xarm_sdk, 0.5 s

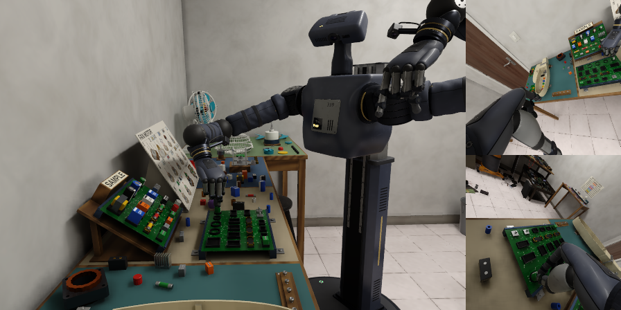R 538 -2 61, 1 1 -100, -9 100 1, 0, tips 14 39 124, 17 52 126, 6 44 71, -10 40 63, -21 39 57. L 311 406 345, 0 0 -100, -100 0 0, 72, tips 15 12 123, 15 -106 124, 6 -44 75, -10 -40 66, -22 -39 60. Base. Camera 906 815 401, -45 -87 -21, -88 47 -3
right.set_servo_cartesian([538.1, -1.6, 60.8, 179.4, 0.8, -175.0])
right.set_gripper_position(0)
right.move_thumb(14.3, 39.4, 124.2)
right.move_index(16.5, 51.5, 125.7)
right.move_middle(6.2, 43.5, 71.2)
right.move_ring(-10.1, 40.5, 63.3)
right.move_little(-21.1, 39.3, 56.9)
left.set_servo_cartesian([310.5, 405.7, 345.1, -179.7, 0.0, -89.9])
left.set_gripper_position(638)
left.move_thumb(15.1, 12.3, 123.0)
left.move_index(15.5, -105.5, 123.8)
left.move_middle(6.2, -43.9, 74.8)
left.move_ring(-10.2, -40.3, 66.3)
left.move_little(-21.7, -39.0, 60.1)
base.move(0.0, 0.0, 0.0)

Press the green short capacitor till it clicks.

right.set_servo_cartesian([538.8, -2.8, 60.7, 180.0, 0.0, -175.0])
right.move_thumb(15.3, 40.4, 123.7)
right.move_index(17.0, 50.6, 124.7)
right.move_middle(6.2, 43.1, 70.5)
right.move_ring(-10.0, 40.8, 62.1)
right.move_little(-21.1, 39.3, 55.6)
left.set_servo_cartesian([314.7, 406.1, 343.9, -180.0, -0.1, -90.0])
left.set_gripper_position(634)
left.move_thumb(15.0, 12.0, 123.1)
left.move_index(15.7, -105.7, 124.2)
left.move_middle(5.7, -43.0, 75.2)
left.move_ring(-10.2, -40.4, 66.7)
left.move_little(-21.4, -39.0, 60.1)
